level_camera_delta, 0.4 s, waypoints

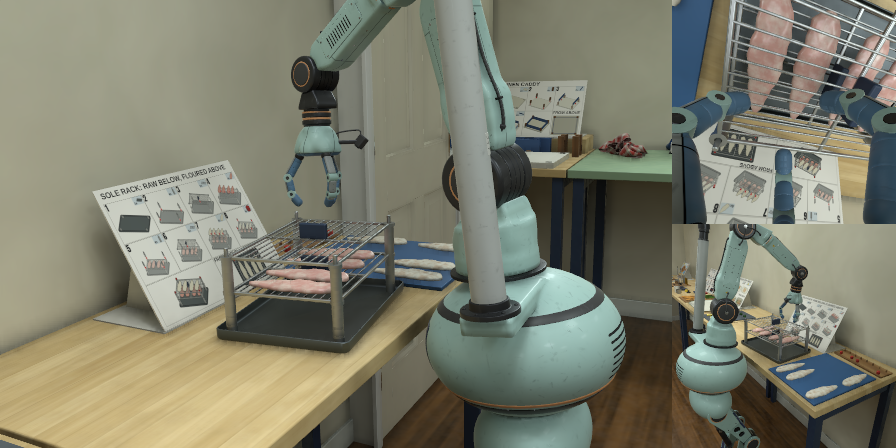R -45 283 1443, -1 99 -12, -56 -11 -82, 68, tips 0 -41 145, 37 21 145, -37 21 145. Base. Camera 495, -1 23 97, 100 4 0

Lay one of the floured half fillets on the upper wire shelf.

R526522610503539490502t500499500i500500501m500500501 B500500500
